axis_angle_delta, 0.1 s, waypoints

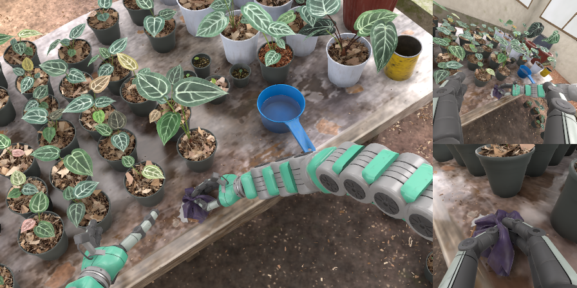R 770 293 23, 40 72 -57, 87 -48 0, 0, tips 0 -8 146, 12 3 147, -12 4 146. L 601 488 370, 79 -48 -39, -33 -86 39, 126, tips 0 75 145, 12 -74 147, -12 -74 147. Camera 89 400 1355, 52 -14 -84, -36 -93 -7

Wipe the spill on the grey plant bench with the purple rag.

right position: -0.5 1.8 -0.4; rotation: -0.86 0.50 0.01 0.2; gripper: 0.1; thumb: 0.0 3.0 -1.9; index: 0.0 -2.5 -1.5; middle: 0.0 -2.2 -1.2
left position: 0.0 0.0 0.0
